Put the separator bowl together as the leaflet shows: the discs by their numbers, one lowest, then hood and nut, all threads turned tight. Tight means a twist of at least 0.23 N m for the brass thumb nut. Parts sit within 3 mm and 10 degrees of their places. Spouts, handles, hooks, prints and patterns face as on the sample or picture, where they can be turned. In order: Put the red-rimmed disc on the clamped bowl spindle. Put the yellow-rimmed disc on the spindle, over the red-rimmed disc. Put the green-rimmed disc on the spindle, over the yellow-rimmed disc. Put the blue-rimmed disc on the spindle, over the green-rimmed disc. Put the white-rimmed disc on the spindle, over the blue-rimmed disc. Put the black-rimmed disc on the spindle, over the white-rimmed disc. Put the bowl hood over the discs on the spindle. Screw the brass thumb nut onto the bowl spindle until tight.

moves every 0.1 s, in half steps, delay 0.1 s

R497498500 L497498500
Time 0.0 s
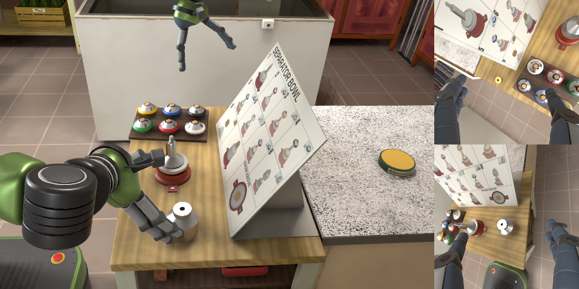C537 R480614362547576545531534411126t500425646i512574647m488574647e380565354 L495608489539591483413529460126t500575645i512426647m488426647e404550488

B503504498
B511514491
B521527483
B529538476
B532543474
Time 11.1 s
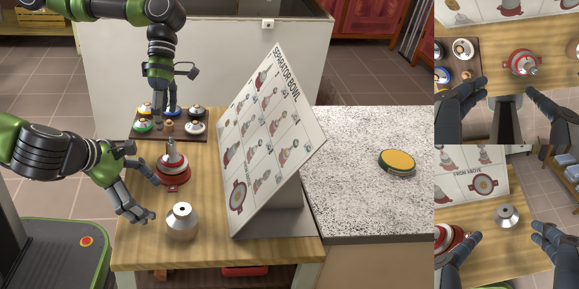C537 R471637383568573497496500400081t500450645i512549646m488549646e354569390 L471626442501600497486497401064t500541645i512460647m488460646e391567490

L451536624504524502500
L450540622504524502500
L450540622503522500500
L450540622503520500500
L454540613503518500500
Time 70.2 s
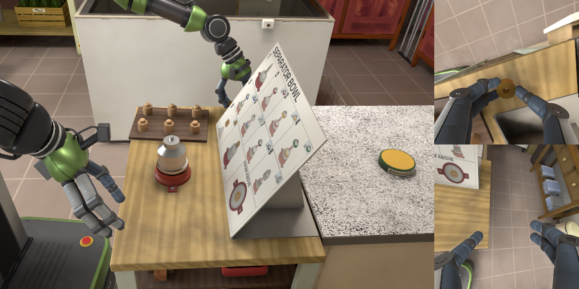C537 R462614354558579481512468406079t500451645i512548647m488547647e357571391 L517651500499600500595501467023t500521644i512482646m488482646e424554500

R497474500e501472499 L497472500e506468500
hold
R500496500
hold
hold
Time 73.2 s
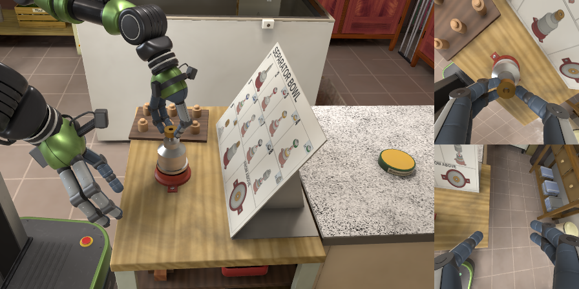C537 R462609354558579481512468406079t500451645i512548647m488547647e357565391 L478625425500600500574500433022t500521644i512482646m488482646e391562483

hold
L497500503
L496504504
L497508506
L498510504
L499512501
L499512501
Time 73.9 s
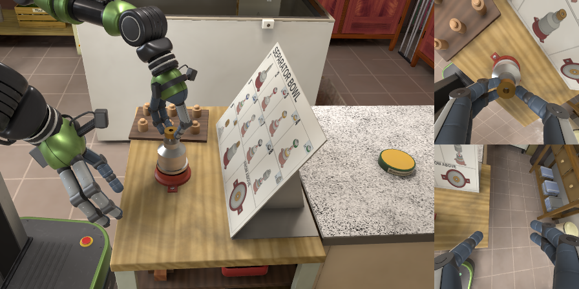C537 R462609354558579481512468406079t500451645i512548647m488547647e357565391 L478626426500600500574500433022t500521644i512482646m488482646e391562483

L497510500
L499508501500506500500
L499502501500528500500
L499500501500556500500
L497500503500590500500
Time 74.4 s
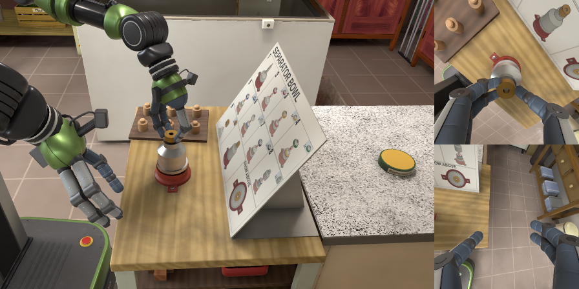C537 R462609354558579481512468406079t500451645i512548647m488547647e357565391 L478629426500600500572500430023t500521644i512482646m488482646e392562483

L499500501499614501500
L499500501499630501500
L499500501497634500500
L497500500497636500500
L497500500499636501500
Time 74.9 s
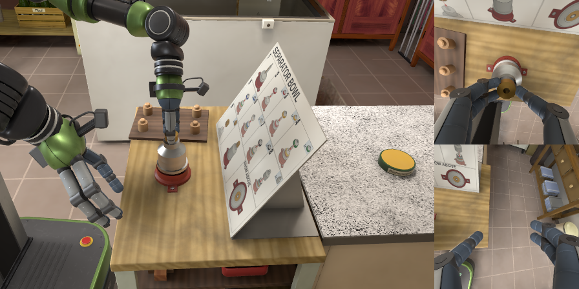C537 R462609354558579481512468406079t500451645i512548647m488547647e357565391 L477629426500600501501501400022t500522644i512482646m488482646e401559481

L497500500500636503500
L497500500500636503500
L497500500501634501500
L497500500501634501500
L497500500501634501500
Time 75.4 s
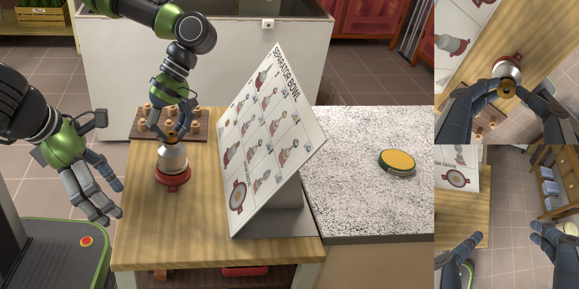C537 R462609354558579481512468406079t500451645i512548647m488547647e357565391 L477629426500600500417500445022t500522644i512482646m488482646e418549473

L497500500501636501500
L497498500501636501500
L497498500503636500500
L496500501503636500500
L496500501501636499500
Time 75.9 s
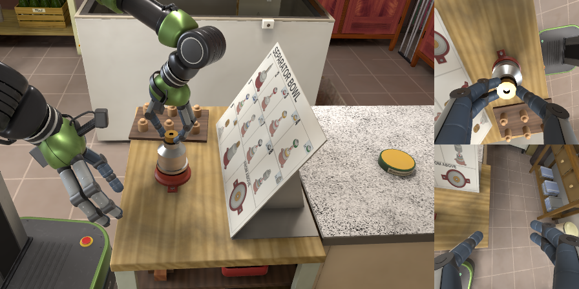C537 R462609354558579481512468406079t500451645i512548647m488547647e357565391 L478629426500600499408500539022t500522644i512482646m488482646e427537461

L496500501501636499500
L496500501501636499500
L496500501503636497500
L497500500503638497500
L496500501503638497500
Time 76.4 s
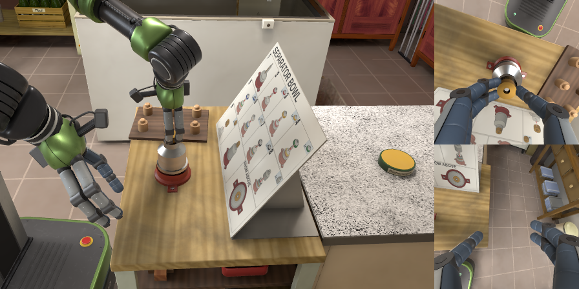C537 R462609354558579481512468406079t500451645i512548647m488547647e357565391 L478629426499600499481501598022t500522644i512482646m488482646e417544460

L496500501500636497500
L497500503500636497500
L497500503500636497500
L497500503500636497500
L499500501500636497500
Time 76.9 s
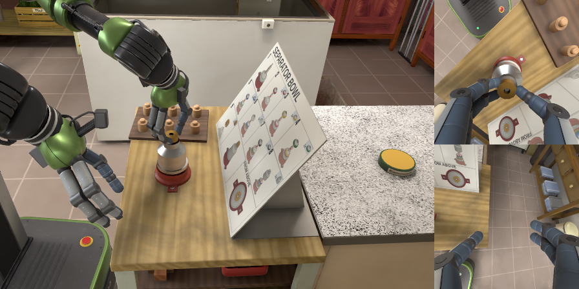C537 R462609354558579481512468406079t500451645i512548647m488547647e357565391 L477629426499600500572501569022t500522644i512483646m488483646e401556470

L499500501499636496500
L499500501499632496500
L499500501497616497500
L499498501497592497500
L500498500497558497500
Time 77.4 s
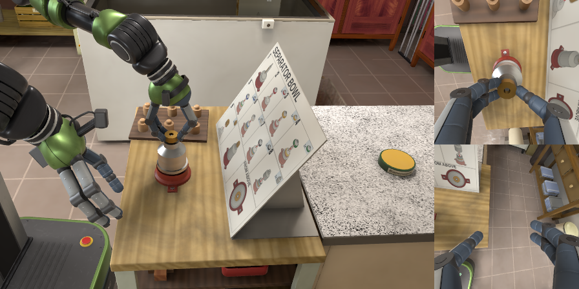C537 R462609354558579481512468406079t500451645i512548647m488547647e357565391 L477629426499600501598501480022t500522644i512483646m488483646e392562480

hold
hold
hold
hold
hold
hold
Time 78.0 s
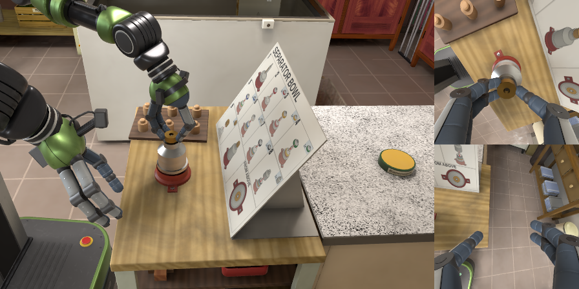C537 R462609354558579481512468406079t500451645i512548647m488547647e357565391 L478629426500600500590500456024t500522644i512482646m488482646e391562482

L499500501t500493498i500506498m500505498
Lt500501500i500501500m500501500
L500498500t500502500i500499500m500499500
L500498500500496500500t500503500i500498500m500498500
L500498500500474500500t500503500i500496500m500496500
L500500500500444500500t500503500
L497500500500410500500t500501500i500497500m500497500
L499498501500386500500i500496500m500496500
L499498501501372499500t500501500i500496500m500496500
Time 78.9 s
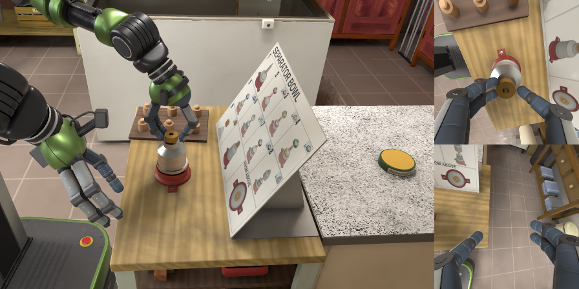C537 R462609354558579481512468406079t500451645i512548647m488547647e357565391 L478629426500600500598500481032t500526645i512477646m488478646e392562480

L500496503500368497500t500501501
L499498501501366499500
L499498501501366499500i500499500m500499500
L499498501500366500500t500501500
L497498503500366500500
